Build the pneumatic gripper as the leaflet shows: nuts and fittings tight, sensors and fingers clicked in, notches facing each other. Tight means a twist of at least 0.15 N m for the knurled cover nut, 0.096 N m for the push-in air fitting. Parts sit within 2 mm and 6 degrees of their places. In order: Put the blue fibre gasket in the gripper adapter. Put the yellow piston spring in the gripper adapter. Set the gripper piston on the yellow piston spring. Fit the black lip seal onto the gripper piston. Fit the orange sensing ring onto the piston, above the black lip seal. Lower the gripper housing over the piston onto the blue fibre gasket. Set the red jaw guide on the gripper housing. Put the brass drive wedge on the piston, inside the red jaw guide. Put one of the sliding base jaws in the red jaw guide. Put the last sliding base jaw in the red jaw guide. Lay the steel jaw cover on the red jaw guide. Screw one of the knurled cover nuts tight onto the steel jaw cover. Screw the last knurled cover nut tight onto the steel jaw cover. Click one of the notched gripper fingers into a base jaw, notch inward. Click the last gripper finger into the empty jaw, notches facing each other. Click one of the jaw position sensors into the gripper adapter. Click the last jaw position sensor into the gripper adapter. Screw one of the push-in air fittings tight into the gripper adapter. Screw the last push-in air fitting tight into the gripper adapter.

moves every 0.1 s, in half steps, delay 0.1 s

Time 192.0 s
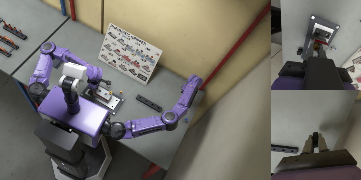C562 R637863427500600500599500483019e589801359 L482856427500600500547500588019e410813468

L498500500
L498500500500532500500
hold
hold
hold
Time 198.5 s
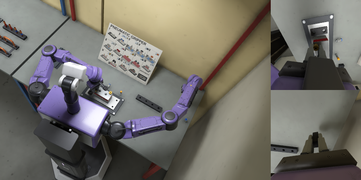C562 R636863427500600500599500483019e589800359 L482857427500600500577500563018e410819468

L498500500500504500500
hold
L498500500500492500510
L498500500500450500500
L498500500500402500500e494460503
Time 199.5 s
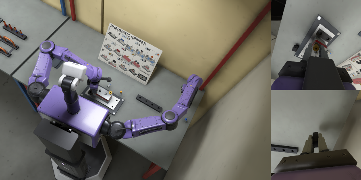C562 R636863428500600500599500483019e589800359 L482857427500600500499500600028e409810468

L500498500500330500500e495428491
L500498500500330500500
L500500500500330500500e494428487
L498500500500328500500
L498500500500328500500e497430480
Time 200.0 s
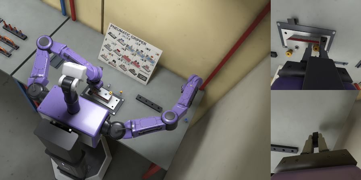C562 R636863428500600500599500483019e589800359 L482857427500600500410500543028e408796467

L498500502500328500500
L500500502500338500500e503434473
L500498502500380500500
L500498500500428500500
hold
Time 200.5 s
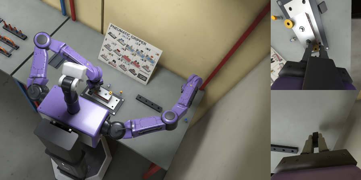C562 R636863428500600500599500483019e589800359 L482857427500600500416500446028e408782462

hold
hold
hold
L500500500500500500472
hold
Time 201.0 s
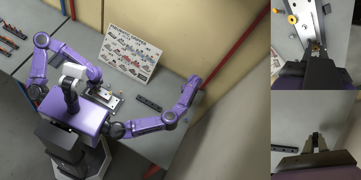C562 R636863428500600500599500483019e589800359 L481857427500600500421500439028e408781462

hold
hold
L500500500500506500500
L500500500500532500500
L500500500500564500500e498530514
L500500500500588500500
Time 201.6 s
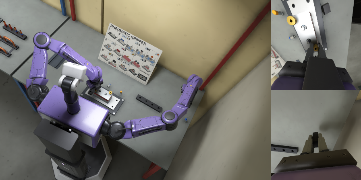C562 R636863428500600500599500483019e589800359 L482857427500600500416500445018e408781462

L500500500500602500500
L500500500500606500500e500548518
L500500500500608500500
L500500500500608500500
L500500500500608500500e502550514
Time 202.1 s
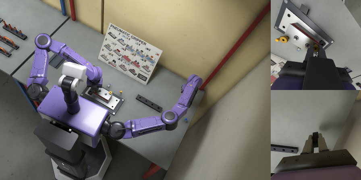C562 R636863428500600500599500483019e589800359 L481857427500600500400500508018e408789465

L500500500500608500500
L500500500500608500500
L500500500500608500500e503552510
L502500500500608500500
L502500500500608498500
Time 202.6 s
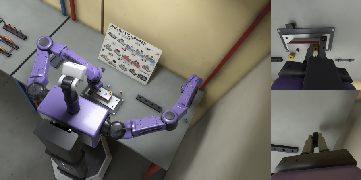C562 R636863428500600500599500483019e589800359 L481857427500600500430500571018e408798467

L502500500500606498500
L502500500500588498500e502542504
L502500500500568498500
L500500500500492500500
hold
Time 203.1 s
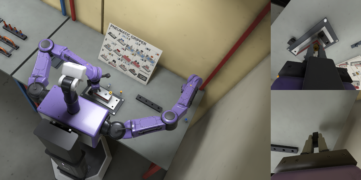C562 R636863428500600500599500483019e589800359 L481857427500600500480500598018e408806468

hold
hold
hold
L500500500500510500500
L500500500500522500500
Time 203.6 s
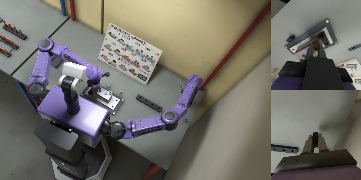C562 R636863428500600500599500483019e589800359 L481857427500600500467500595018e408804468

L500500500500524500500
hold
hold
L498500500500506500500
hold
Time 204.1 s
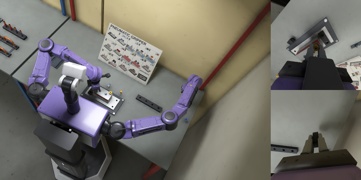C562 R636863428500600500599500483019e589800359 L481857427500600500476500597018e408805468

hold
L498500500500504500510
hold
L500500498500502500500
hold
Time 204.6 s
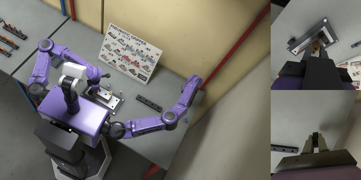C562 R636863428500600500599500483019e589800359 L481857427500600500478500598028e408805468

L500496498500498500500
L500484500500492498500
L500466502501478496521
L505452505505448491500e489458495
L511444511508418485500
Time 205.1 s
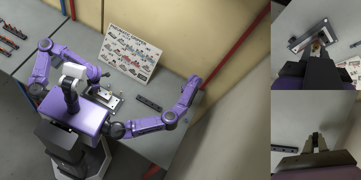C562 R636863428500600500599500483019e589800359 L481854427501600500472500596048e408803468

L521452520512394482500
L528464531516382480500e504422481
L533482538520376481500e519420477
L534494542522374485500e537420471
L532502542525374489500e554416463
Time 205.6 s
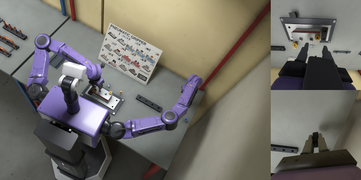C562 R636863428500600500599500483019e589800359 L486847432508599513417499556049e407790465

L527506541525374493500e567414453
L523506539528374496500e579414441
L521508538528374500500e588418432
L518510534527372505500e597428425
L516510532525372509500e603442420
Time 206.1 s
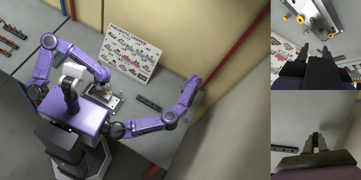C562 R636863428500600500599500483019e589800359 L491848439491595530403499476049e420774457

L516512528524372513500e605460420
L513514525522374517500e605480422
L513516521519374522500e602500430
L514520514515374522500e597520441
L515524510509374523500e586542463
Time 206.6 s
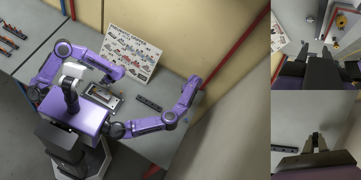C562 R636863428500600500599500483019e589800359 L493851444457588522454499411049e440767442

L517528506505374524500e566570500
L518532502499374524500e549586524
L520536499495374525500e530596543
L522540501491374525500e518596546
L527542503487376524500e504588546
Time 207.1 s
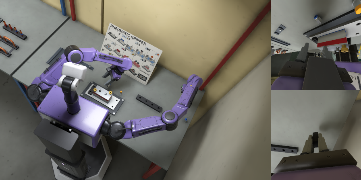C562 R636863428500600500599500483019e589800359 L497857445442579478535499406049e452779441

L529542504484384520500e493576543
L529540506484398516500e485562540
L525536507487422510500e484548534
L521530507491446507500
L513520506494468503500
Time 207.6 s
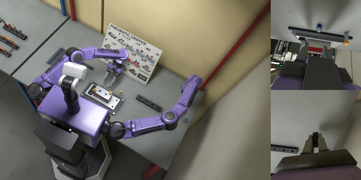C562 R636863428500600500599500483019e589800359 L502864446463569437586500449049e452793449

L508510503
L502504502500494500500
hold
hold
L500520502500498500484
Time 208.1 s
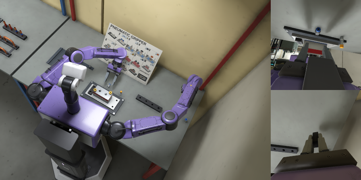C562 R636863428500600500599500483019e589800359 L503866447469567433591500458049e451796451

L500542502500496500500
L501562504
L499568504500496498500
L498562502
L498550500
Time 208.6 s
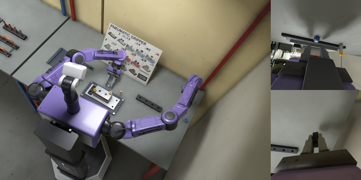C562 R636863428500600500599500483019e589800359 L503875448470567432592500460033e452801451

L500532500
hold
hold
hold
hold
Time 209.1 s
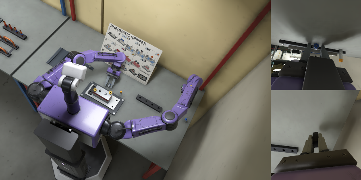C562 R636863428500600500599500483019e589800359 L503880448471567432592500461033e453805451

L500500500502500500466
hold
hold
hold
L498490500
L498472500
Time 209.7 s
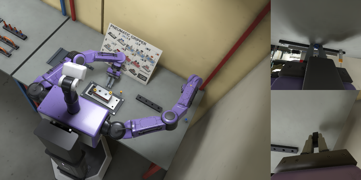C562 R636863428500600500599500483019e589800359 L504880448471568432592500461019e453805451

L498452500
L500436498
L500432498
L500438498
L498456500
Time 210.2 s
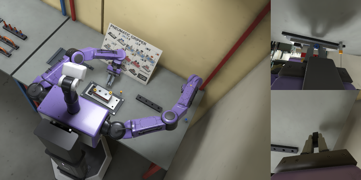C562 R636863428500600500599500483019e589800359 L504871447471568433592500461019e451798451

L498474500
hold
hold
hold
hold
L497500510513508494500
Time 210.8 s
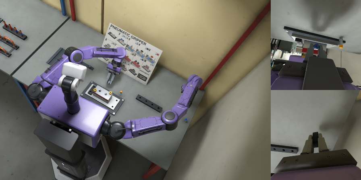C562 R636863428500600500599500483019e589800359 L503866448471568432592500461019e450795451

L493500521528518486500
L488500536553534471500e475408481
L488500546569546457500
L491500554579556443500
L495498557582560433500
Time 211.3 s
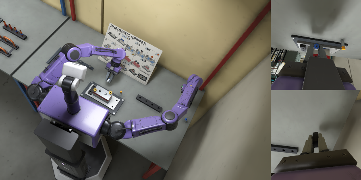C562 R636863428500600500599500483019e589800359 L502867453473586457584499446019e448785449

L501498556581562425500e409376463
L505498554576562418500e401394468
L510502545567562413500e408416472
L514506534557562410500e429434469
L516512518545558412500e472450455
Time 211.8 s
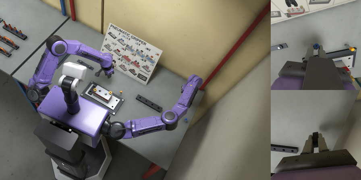C562 R636863428500600500599500483019e589800359 L502868464515598510556500417019e432762442

L517514504534554417500e523466443
L512520496523544430500e554488449
L506532497516530450500e568510467
L502540504510516468500e563526488
L501546506506508483500e551534506
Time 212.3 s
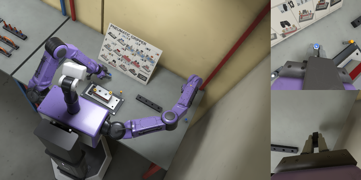C562 R636863427500600500599500483019e589800359 L505872464561577516527498404019e434756434

L501540504e532530512
L500526502e518520512
L500514500
hold
hold
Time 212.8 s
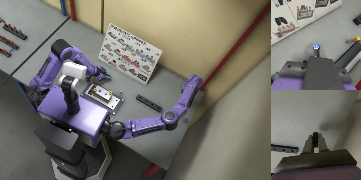C562 R636863428500600500599500483019e589800359 L505878465566574516525499403019e440761436

hold
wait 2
L500506500
L500510500
L500514500
L500514500e501510510
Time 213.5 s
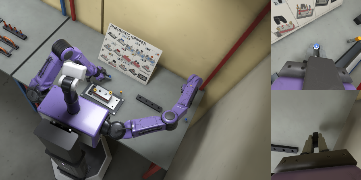C562 R636863428500600500599500483019e589800359 L505879465566574516525499403019e441762436

Le499508510
L498506500
L498500500e502498498
hold
hold
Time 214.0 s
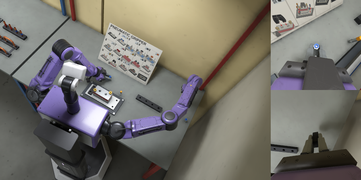C562 R636863428500600500599500483019e589800359 L505880465566573516525499403019e441763437

hold
hold
hold
L498500500500500500516
hold
hold
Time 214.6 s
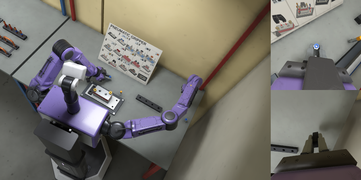C562 R636863428500600500599500483019e589800359 L505880465566574516525499403024e441763436

hold
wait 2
L496496499
L487484496
L477470493
L469450492
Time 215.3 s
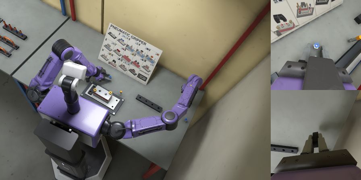C562 R636863428500600500599500483019e589800359 L504879465566574516525499403035e441762436

L466440490499500504500
L474438489494500519500
L485444492490500534500
L496452502490500548500
L504460514488498560500e406546587
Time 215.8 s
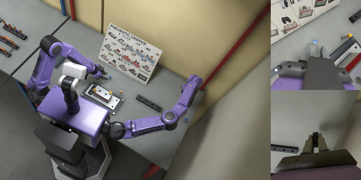C562 R636863427500600500599500483019e589800359 L499869462558580513525498403035e428755436

L510468519487500570500e478550563
L518480512483500575500
L528488500479502573500
L532494496482502563500
L528498498486502548500
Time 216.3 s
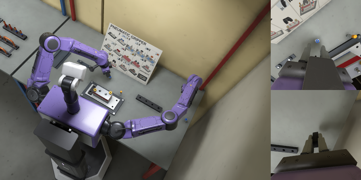C562 R636863428500600500599500483019e589800359 L502865465517598505526501403035e423763447

L518498500492502531500
L510500499
hold
L502500500498500502500
hold
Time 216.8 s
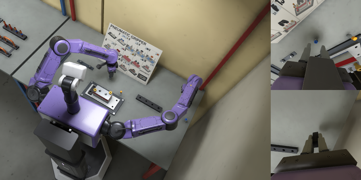C562 R636863428500600500599500483019e589800359 L505864465500600500525500403035e434768447

hold
hold
L477500511
L453500526
L416500551
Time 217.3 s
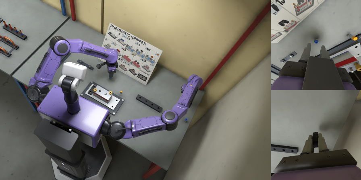C562 R636863428500600500599500483019e589800359 L504865466500600500525500403035e434768447

L384500573e405488528
L360500588e385492531
L347502594500500500500e377498528
L343502597e376502522
L343502595e379508515
